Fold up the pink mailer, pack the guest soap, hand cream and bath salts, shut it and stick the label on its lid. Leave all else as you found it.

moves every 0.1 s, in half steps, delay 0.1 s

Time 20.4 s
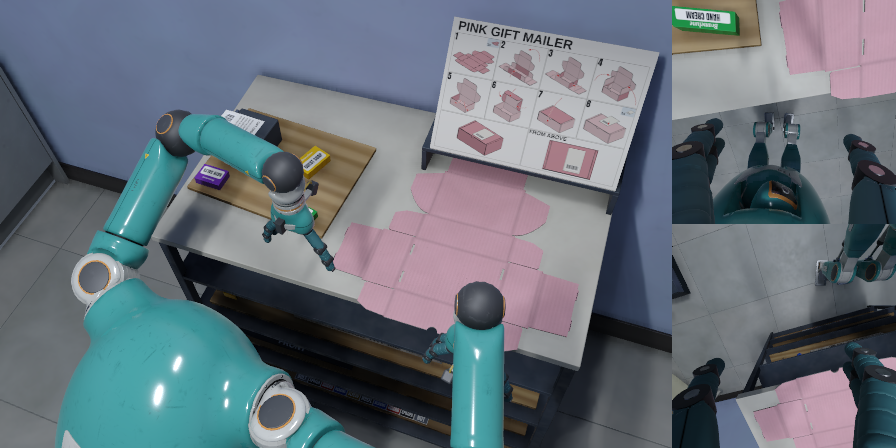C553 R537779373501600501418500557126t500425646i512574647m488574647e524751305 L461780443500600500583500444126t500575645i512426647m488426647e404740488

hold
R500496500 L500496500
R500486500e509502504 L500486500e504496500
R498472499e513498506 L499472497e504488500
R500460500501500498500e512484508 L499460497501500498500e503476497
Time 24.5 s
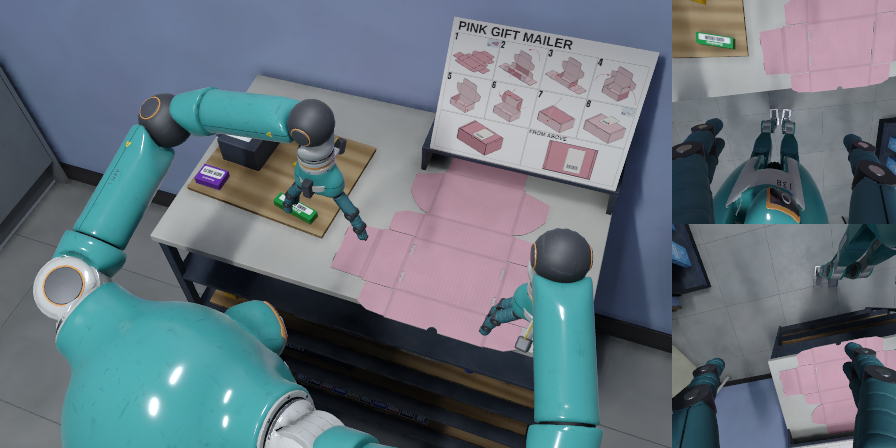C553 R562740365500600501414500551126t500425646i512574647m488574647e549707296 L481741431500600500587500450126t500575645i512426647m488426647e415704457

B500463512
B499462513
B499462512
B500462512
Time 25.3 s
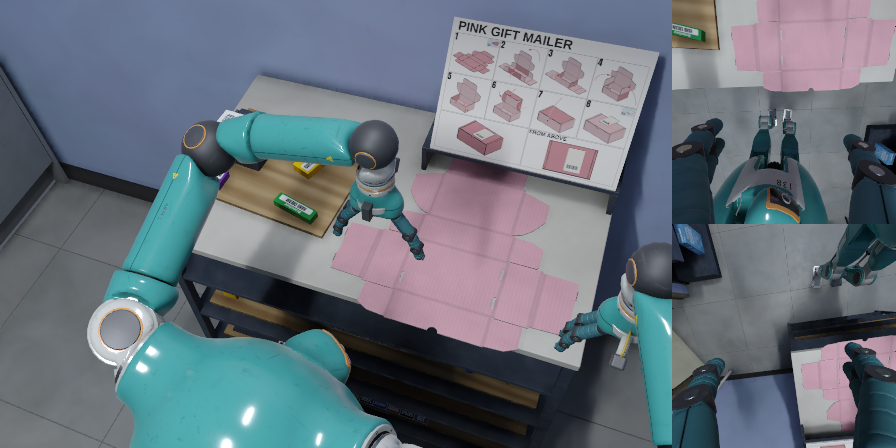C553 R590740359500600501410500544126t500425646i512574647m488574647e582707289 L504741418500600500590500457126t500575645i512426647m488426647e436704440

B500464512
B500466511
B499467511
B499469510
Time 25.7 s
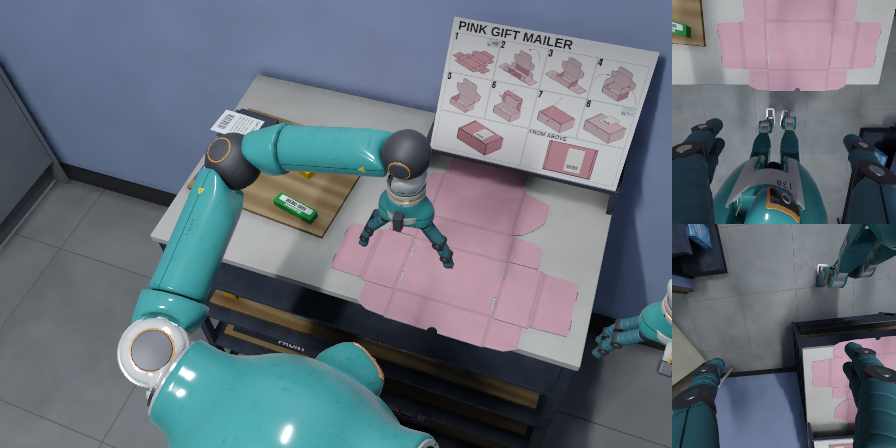C553 R603740357500600501409500541126t500425646i512574647m488574647e597707287 L515741413500600500592500460126t500575645i512426647m488426647e446704432

B500471509
B500473509
B500475508
B500478507
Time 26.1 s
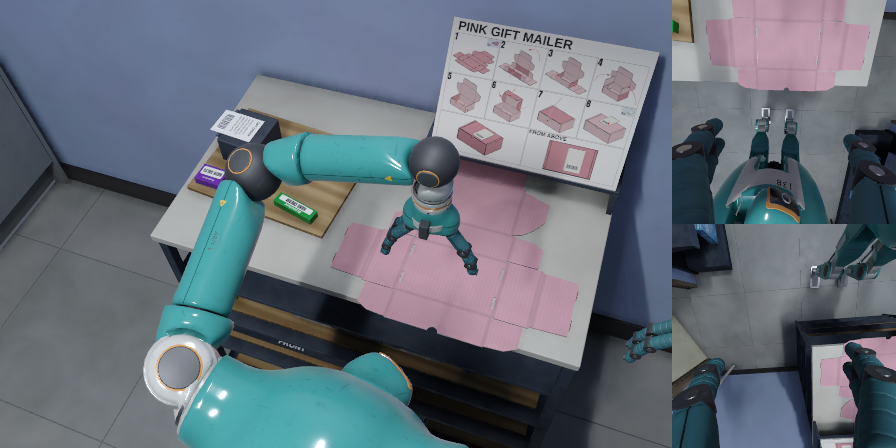C553 R613740356500600501408500538126t500425646i512574647m488574647e610707285 L524741409500600500593500462126t500575645i512426647m488426647e455704426

B500481506
B500484505
B500487504
B500491504
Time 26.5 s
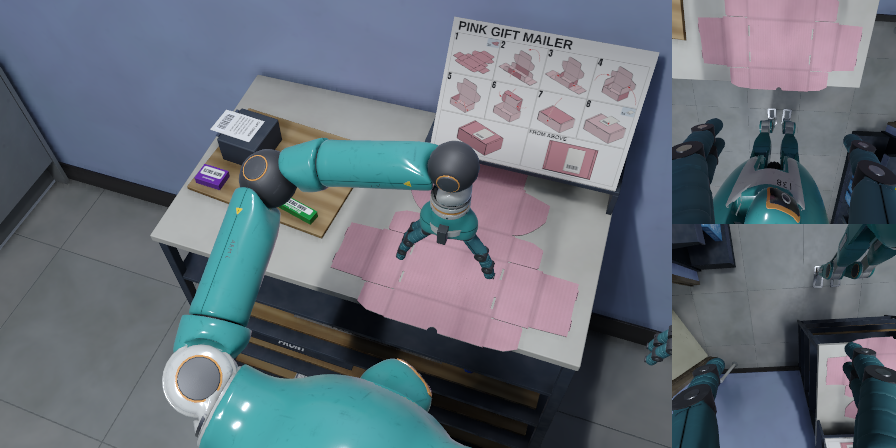C553 R620740355500600501407500537126t500425646i512574647m488574647e617707285 L530741407500600500593500464126t500575645i512426647m488426647e460704423

B500494503
hold
hold
hold
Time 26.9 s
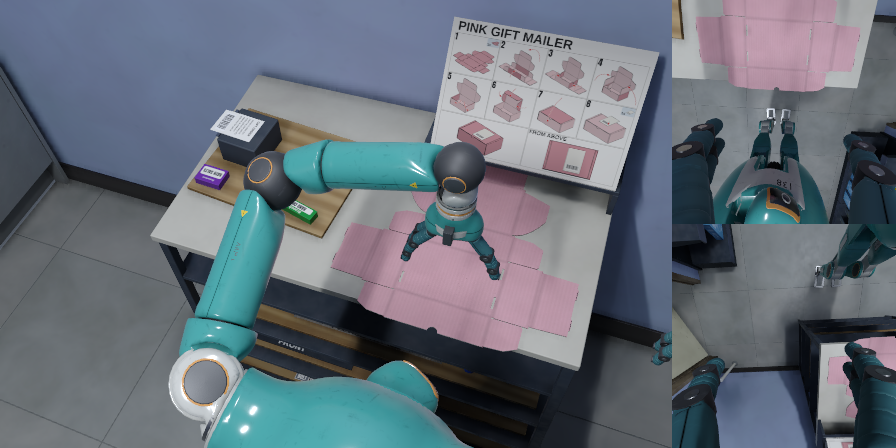C553 R621740355500600501407500536126t500425646i512574647m488574647e619707285 L531741407500600500593500464126t500575645i512426647m488426647e461704422

E510503
E535510
E568520
E596529
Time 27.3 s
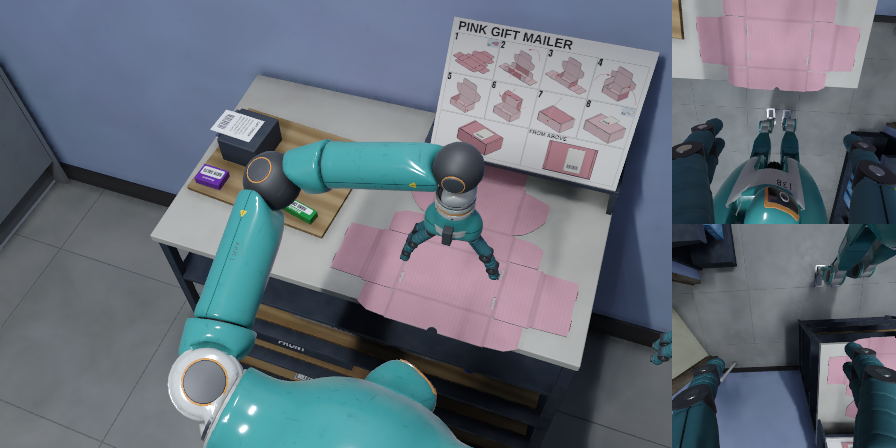C553 R621740355500600501407500536126t500425646i512574647m488574647e619707285 L530741407500600500593500464126t500575645i512426647m488426647e461704422

E610533
E604531
E580524
hold
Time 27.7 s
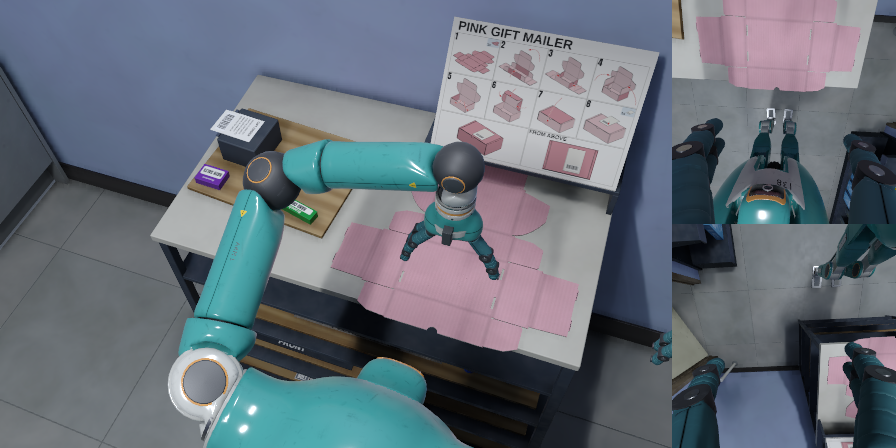C553 R621740355500600501407500536126t500425646i512574647m488574647e619707285 L530741407500600500593500464126t500575645i512426647m488426647e461704422

hold
hold
hold
hold
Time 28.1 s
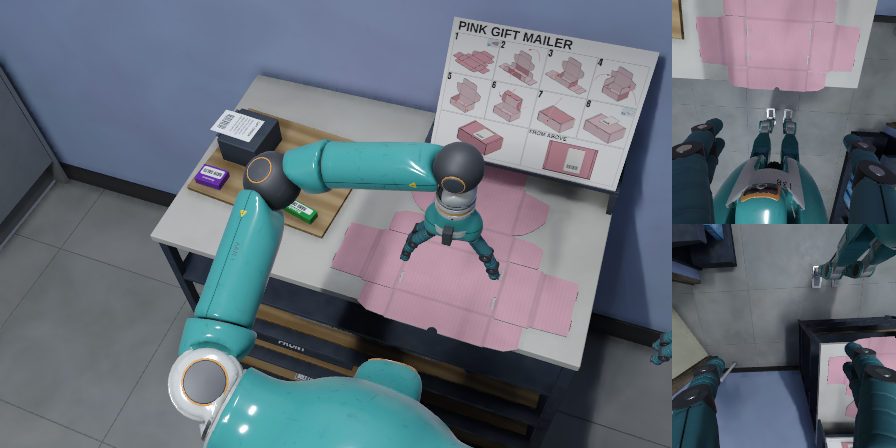C553 R621740355500600501407500536126t500425646i512574647m488574647e619707285 L530741407500600500593500464126t500575645i512426647m488426647e461704422

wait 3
L501502498498500499500
L504502493495500497500
L506504486492502494500e494502502
L509504479487502491500e492502502
L511504474483502490500e491504505
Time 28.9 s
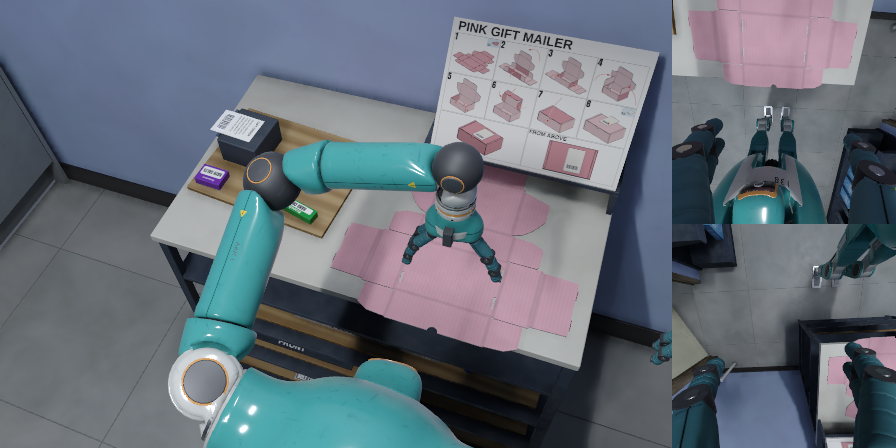C553 R621740355500600501407500536126t500425646i512574647m488574647e619706284 L532742404504600495593495464126t500575645i512426647m488426647e460705423

L516506468480500487500e490508507
L519504464475500484500e486510508
L519498457472500481500e484510509
L519494451467498480500e482514509
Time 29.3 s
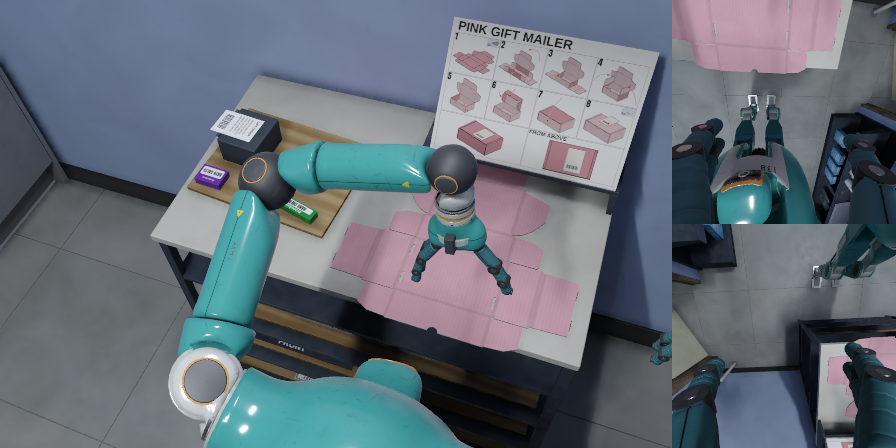C553 R621740355500600501407500536126t500425646i512574647m488574647e619707285 L536742396514597479591479465126t500575645i512426647m488426647e457706424

L522488446463496479500e480516510
L524480445460494476500e478514510
L525474447456492475500e474518511
L525464449452490476500e474520511
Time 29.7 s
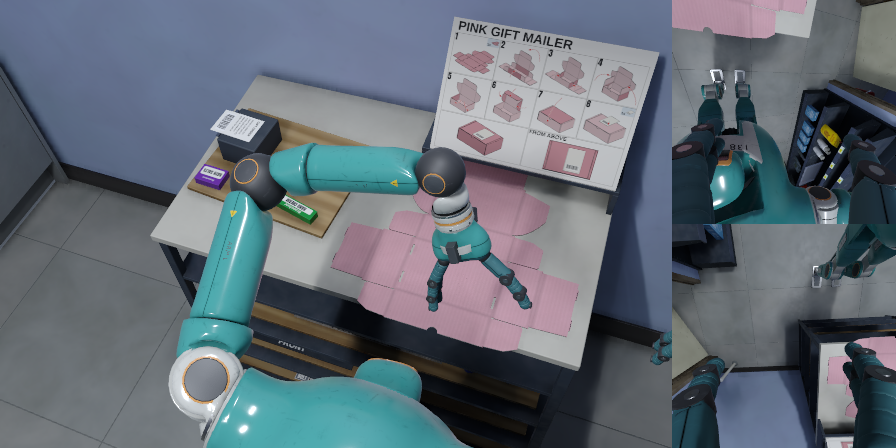C553 R621740355500600501407500536126t500425646i512574647m488574647e619707285 L541739384530583454587456478126t500575645i512426647m488426647e452710427

L524452454450486477500e474518509
L525446464447482475500e470522511
L526438474445478476500e467522509
L526432489442472479500e467524509
